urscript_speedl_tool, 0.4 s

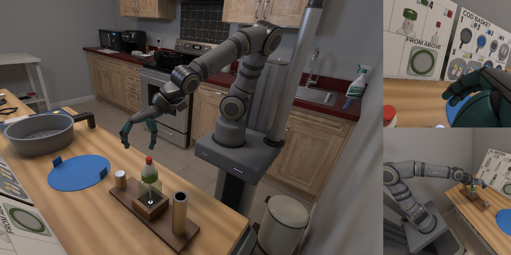R -122 302 460, -6 96 -28, -99 -9 -12, 51, tips 13 8 105, 18 71 105, 4 71 105. Base. Camera 500, 3 46 89, 100 -7 0

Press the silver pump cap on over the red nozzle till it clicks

speedl(in_tool([-0.092, 0.037, 0.054, -0.19, 0.33, 0.57]), a=5)
rq_move(95)
set_thumb([0.000, 0.000, 0.000])
set_index([0.000, 0.000, 0.000])
set_middle([0.000, 0.000, 0.000])
set_base([0.000, 0.000, 0.000])
